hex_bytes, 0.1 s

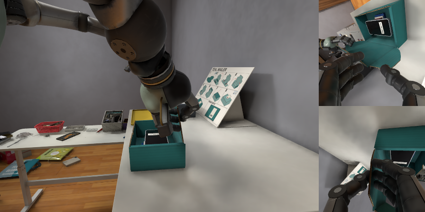R 44 114 388, 31 68 66, -95 28 16, 0, tips 0 -7 144, 23 8 146, 0 8 146, -23 8 146. L -33 39 702, 29 58 -76, 38 67 64, 30, tips 0 25 145, 23 -23 147, 0 -23 146, -23 -23 147. Base. Camera 269, 0 22 98, 100 1 0

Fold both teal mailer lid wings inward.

800800800800800800FFE8008008008008008008008008008008008007FA8447FE7A481A95BC11800800800800800800800800800800800800800800800
